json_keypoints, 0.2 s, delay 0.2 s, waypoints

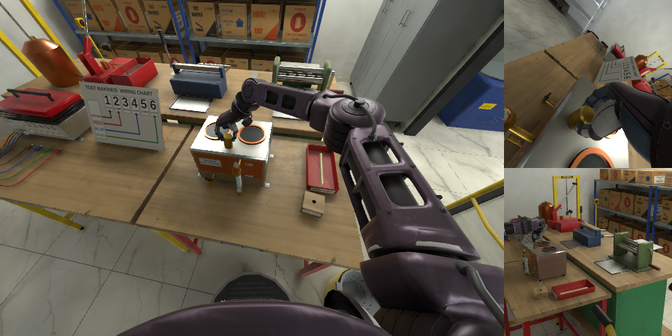R 585 75 243, 0 0 -100, 23 97 0, 26, tips 13 21 104, 20 59 105, 5 59 105, -8 34 50, -18 33 46. Base. Camera 127 -3 654, 61 -1 -79, -2 -100 0
{"arm": {"points": [585.7, 74.8, 362.6, 580.0, 52.3, 242.6, 590.8, 97.0, 242.6], "thumb": [12.6, 20.5, 104.3], "index": [19.8, 59.3, 105.0], "middle": [5.0, 59.0, 104.7], "ring": [-8.0, 34.2, 50.3], "little": [-17.6, 33.2, 45.7]}, "base": [0.0, 0.0, 0.000]}

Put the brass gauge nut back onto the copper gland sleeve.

{"arm": {"points": [565.5, 65.1, 402.6, 562.9, 49.5, 282.6, 567.4, 80.6, 282.6], "thumb": [13.6, 33.5, 101.2], "index": [18.9, 53.4, 104.0], "middle": [5.0, 53.1, 102.7], "ring": [-8.0, 34.2, 48.3], "little": [-17.6, 33.2, 43.7]}, "base": [-0.1, -0.1, 0.000]}
